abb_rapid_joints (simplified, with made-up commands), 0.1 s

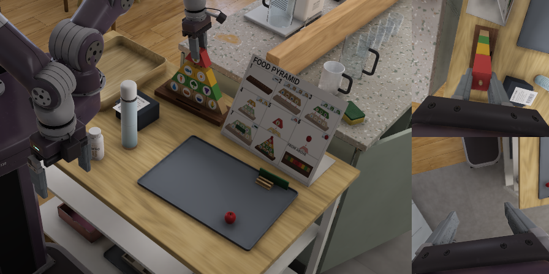R joints -22 -4 21 110 0 54 22, 341 -71 432, 0 0 -100, 0 100 0, 94. L joints 100 59 11 63 13 49 79, 6 706 212, 17 2 -98, 14 -99 1, 33. Torso joints 771. Base. Camera 1055 -531 1284, -47 59 -66, 74 67 7
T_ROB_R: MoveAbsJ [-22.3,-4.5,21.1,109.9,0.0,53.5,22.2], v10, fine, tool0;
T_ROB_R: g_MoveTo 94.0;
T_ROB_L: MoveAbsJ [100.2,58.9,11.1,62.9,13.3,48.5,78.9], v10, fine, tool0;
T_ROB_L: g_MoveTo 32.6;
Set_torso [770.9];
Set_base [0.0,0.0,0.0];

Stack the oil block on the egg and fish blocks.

T_ROB_L: MoveAbsJ [100.1,59.7,11.2,62.4,13.4,48.2,78.5], v50, fine, tool0;
T_ROB_L: g_MoveTo 26.6;
Set_base [0.0,0.1,0.0];
